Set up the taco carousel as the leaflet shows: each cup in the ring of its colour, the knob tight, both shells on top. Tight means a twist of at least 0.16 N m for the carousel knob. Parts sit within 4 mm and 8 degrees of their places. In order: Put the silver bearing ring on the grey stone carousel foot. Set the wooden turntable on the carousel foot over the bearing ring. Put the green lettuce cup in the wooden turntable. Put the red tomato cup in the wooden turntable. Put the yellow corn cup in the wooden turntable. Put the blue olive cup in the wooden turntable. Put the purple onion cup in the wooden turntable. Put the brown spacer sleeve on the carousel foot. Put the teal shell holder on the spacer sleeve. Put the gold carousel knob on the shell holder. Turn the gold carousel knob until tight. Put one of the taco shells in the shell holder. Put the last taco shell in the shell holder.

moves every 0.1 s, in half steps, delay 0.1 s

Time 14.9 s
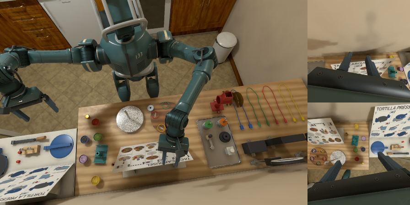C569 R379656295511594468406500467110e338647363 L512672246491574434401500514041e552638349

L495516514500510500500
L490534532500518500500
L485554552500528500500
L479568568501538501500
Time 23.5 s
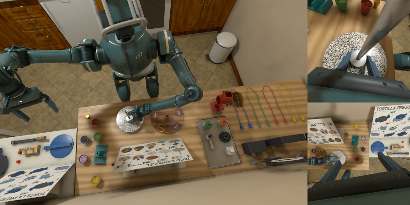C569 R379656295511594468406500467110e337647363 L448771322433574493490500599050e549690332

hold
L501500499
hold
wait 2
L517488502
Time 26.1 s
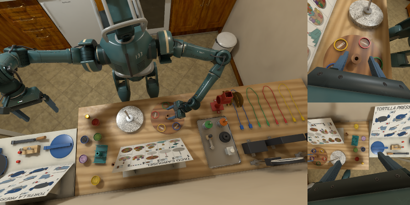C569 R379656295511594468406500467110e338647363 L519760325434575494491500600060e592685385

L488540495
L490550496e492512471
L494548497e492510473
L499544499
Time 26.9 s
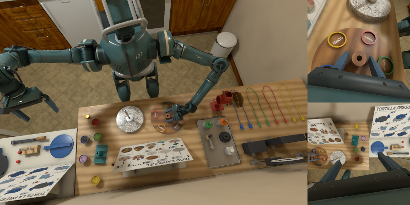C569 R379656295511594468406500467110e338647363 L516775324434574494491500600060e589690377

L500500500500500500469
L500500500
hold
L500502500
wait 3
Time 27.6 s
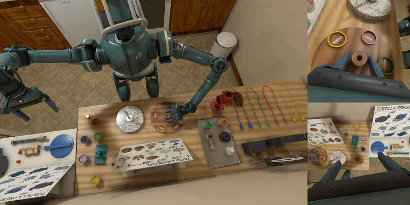C569 R379656295511594468406500467110e338647363 L516775324434575494491500600052e589690377

hold
hold
hold
hold
L500500500500500500493
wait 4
L500476500
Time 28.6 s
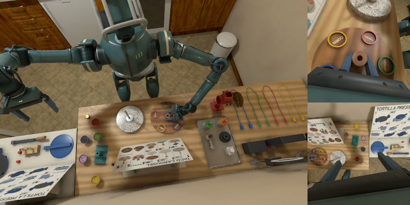C569 R379656295511594468406500467110e338647363 L516775324434575494491500600036e589690377

L497450500
L486426498
L472412499
L459404498
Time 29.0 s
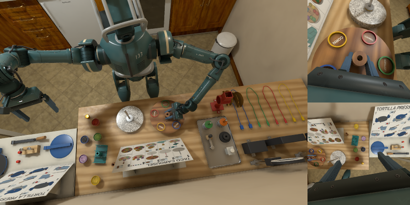C569 R379656295511594468406500467110e338647363 L515764324434575494491500600036e590687380

L452402497
L452402497e495468490
Re499498501 L450404498e495464485
L450404498e494468483
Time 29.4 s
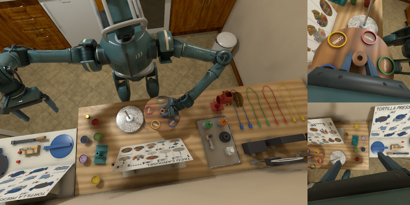C569 R379656295511594468406500467110e337647363 L505743324434575494491500600036e591680380

L450404498e489466476
L446406497e487460472
L440412497e480456463
L428426499e472460450
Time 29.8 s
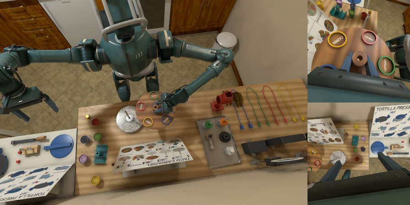C569 R379656295511594468405500467110e338647363 L494723324434575494491500600036e588672375

L415442496e459454435
L404470496e447458425
L398492496e434460421
L401510496e427466423
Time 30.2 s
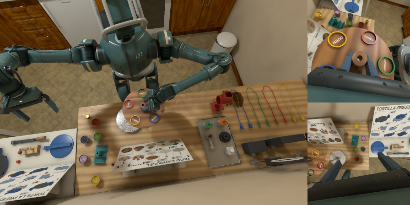C569 R379656295511594468405500467110e338647363 L475713323434575494491500600036e579663361

L411520497e427472431
L435520497
L460516499
L483508498
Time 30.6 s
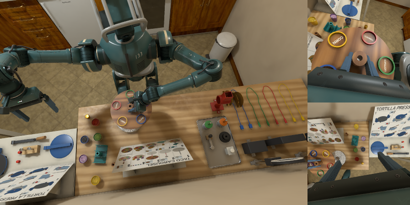C569 R379656295511594468406500467110e338647363 L457717323434575494491500600036e565657347

hold
hold
L500498500
L497498500
L480500498
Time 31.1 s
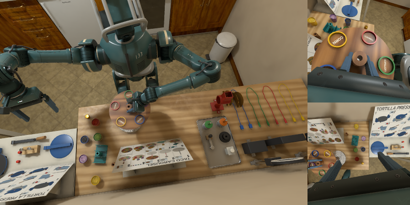C569 R379656295511594468406500467110e338647363 L456718323434575494491500600036e562657345

L463504496
L459508495500498500500
L467514497
L483518498
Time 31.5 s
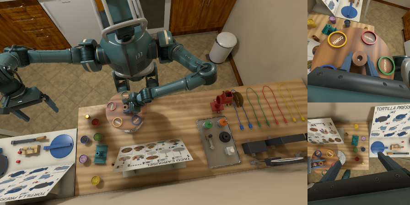C569 R379656295511594468405500467110e338647363 L450719322434575494491500600036e556655341

L494524500
L500524500
L501522501
L501512501
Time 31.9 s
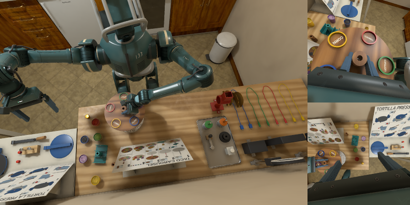C569 R379656295511594468406500467110e338647363 L447724322434575493490500600036e553656339

hold
hold
hold
L500518500e493500496
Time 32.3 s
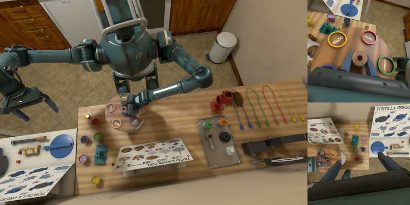C569 R379656295511594468406500467110e338647363 L447725322434575493490500600036e552656338

L500540500e487506491
L500562500e482518484
L501576501e478528480
L501586501e485552478
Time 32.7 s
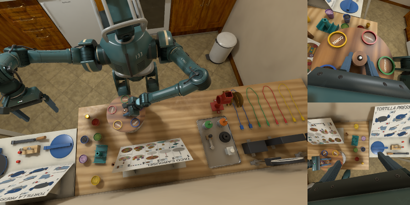C569 R379656295511594468406500467110e338647363 L447736322434574493490500600036e550658336

L501586501e501578482
L503584503e499584486
L501580501500500500500
L501568501
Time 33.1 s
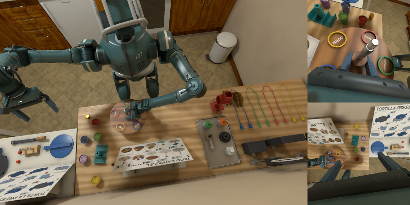C569 R379656295511594468406500467110e338647363 L447754322433574493490500600036e548673332

L503550503
L503534503
L501526501500502500512
L501516501
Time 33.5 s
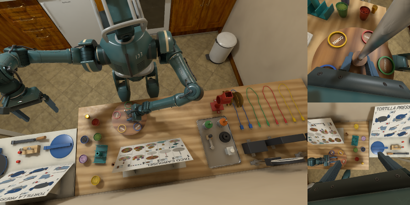C569 R379656295511594468406500467110e338647363 L447764321433574493490500600036e548684331

hold
hold
hold
hold
R504522498499498499462 L521486503
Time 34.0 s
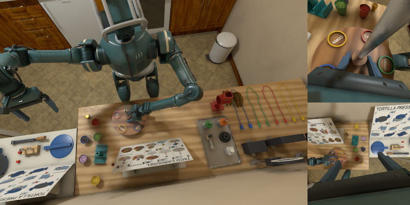C569 R379656295511594468406500467110e338647363 L447766322433574494491500600048e547685331

R508546497496496499500 L545470504500498500500e536460517
R513572495491494498500 L565456503500494497500e551442527
R514588494490492496500 L575450501501488496500e567454542
R515600492491492495500e472572507 L586444497503478494500e588472564
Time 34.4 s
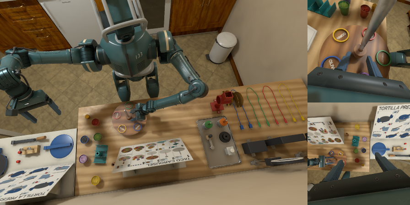C569 R381665294513593465406500465089e335653364 L456760322434575492489500599048e554678335

R517600494491492495500 L595442494502468491500e591474575
R517602494490492496500 L599442492504462490500e579466580
R517600494490492496500 L597440491504460490500e576474588
R517600494491490495500 L597440491504462490500e572486596
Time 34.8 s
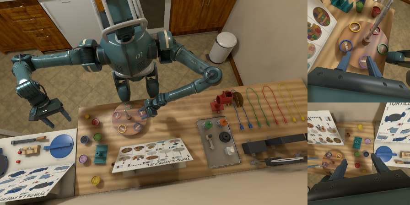C569 R384687292518590459409500460072e329667367 L476748321441578480468500595048e573671350

R517600494491490495500 L600442491505462488500
R517600494491492495500 L600442491507460490500
R517600494491492495500 L600440491508460491500
R517600494490492493500 L603440491508462491500
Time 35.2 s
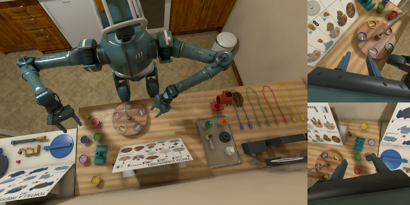C569 R388708291523586455411500454072e327676371 L497735320454583467442500582048e586668371

R518600495488492495500 L602442492508462491500
R518600495490490496500 L602440492508460491500
R517600494491490495500 L602440492510460492500
R515600492491492492500 L602440492510460492500
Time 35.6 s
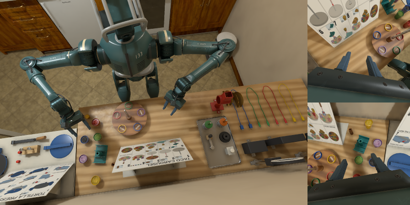C569 R392730289529582451414500448072e326681373 L519722318469587461422500562048e592670389

R517600494490492493500e506508476 L603440494510460492500
R515594495491492495500e507512469 L603440494511460494500e504502528
R514584494494494495500e510514466 L602440495513460495500e501492520
R511572497494494495500 L600440494513462495500
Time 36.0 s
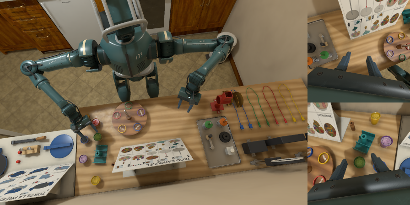C569 R395750288536577447418500443072e327682368 L540710318484591461407500537048e593673399

R510550498 L593448496511464497500
R504520498 L572458498508472497500
R500506500500500500500 L547470499506482497500
L523484499503490497500
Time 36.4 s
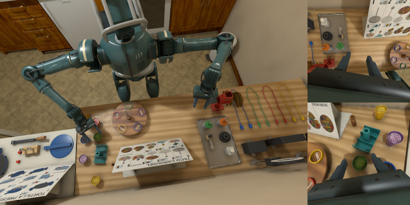C569 R397761287539575446419500441072e329684363 L559698317495593465401499513048e593672400

hold
L503500500
hold
R501502499
R504512498
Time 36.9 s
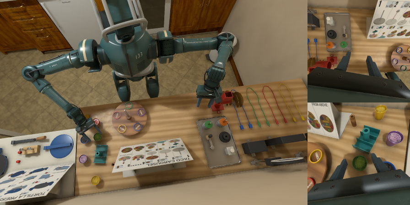C569 R397761287539575446419500441072e329684363 L562696317497594466400500509048e593671400

R507526498
R506534500
R503536500
R501532501
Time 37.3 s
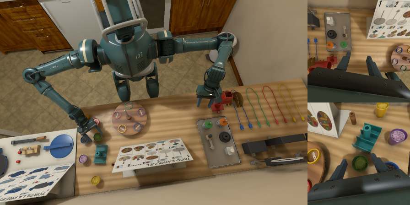C569 R398766286539575446419500441072e330685360 L562697317497594466400500509048e593671400

R500528500
R501516501
R500504500
hold
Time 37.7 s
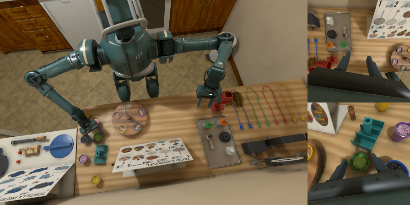C569 R398772286539575446419500441072e331688358 L562697317497594466400500509048e593671400

R500500500500500500478
R500502500
hold
hold
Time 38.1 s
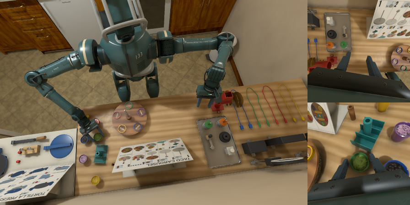C569 R398772286539575446419500441059e331688358 L562697317497594466400500509048e593671400

hold
hold
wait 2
R500476500
R504452504500494500500
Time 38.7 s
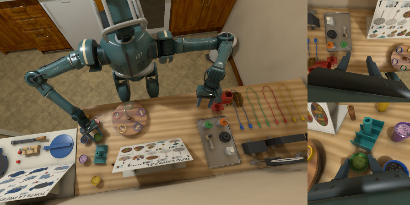C569 R398771286539575446419500441053e331688358 L562697317497594466400500509048e593671400

R521442522500478500500 L500500500
R538446545500460500500
R549452556500450500500
R552462558500446500500
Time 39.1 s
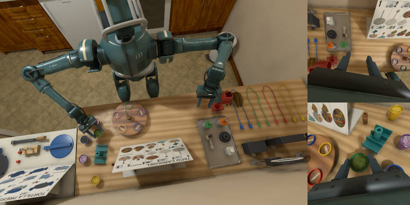C569 R403760293549575455432500426053e329683363 L562697317497594466400500509048e593671400

R554468563500442500500
R553468564499440499500
R553470570501440499500
R553474570501440499500
